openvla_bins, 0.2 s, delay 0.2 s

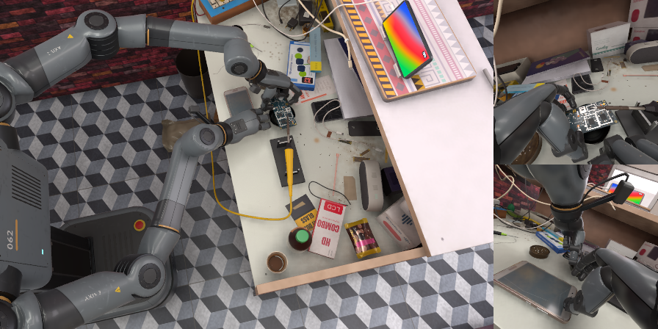R 11 -125 1105, 21 -4 98, 89 -39 -21, 44, tips 16 16 123, 26 77 125, 6 77 125, -15 77 121. L 100 -175 1120, 11 65 75, -91 37 -19, 28, tips 17 -17 108, 27 -77 109, 6 -45 64, -14 -43 56. Camera 1033, -1 -34 -94

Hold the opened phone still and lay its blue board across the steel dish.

128 128 128 128 128 128 117 128 128 128 128 128 128 128 128 128 128 128 128 131 132 129 128 131 136 35 128 128 128 128 128 128 128 128 128 128 128 128
